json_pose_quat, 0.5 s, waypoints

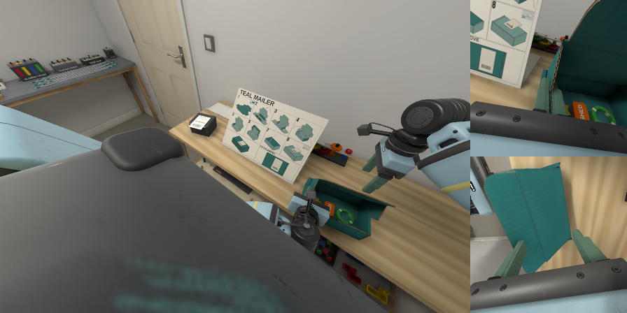R 565 -81 218, -5 -1 -100, 98 18 -5, 79. L 511 26 95, 94 18 -29, 19 -98 -1, 2. Base. Head 40 49. Camera 110 51 610, 50 43 -75, 65 -76 0
{"right": {"position": [0.565, -0.081, 0.218], "rotation": [0.018, -0.639, -0.769, 0.020], "gripper": 0.079}, "left": {"position": [0.511, 0.026, 0.095], "rotation": [0.058, -0.801, -0.074, -0.591], "gripper": 0.002}, "base": [0.000, 0.000, 0.000], "head": [0.705, 0.847]}

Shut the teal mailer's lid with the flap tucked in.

{"right": {"position": [0.536, -0.086, 0.173], "rotation": [0.020, -0.643, -0.766, 0.019], "gripper": 0.076}, "left": {"position": [0.510, 0.025, 0.095], "rotation": [0.057, -0.800, -0.074, -0.592], "gripper": 0.000}}
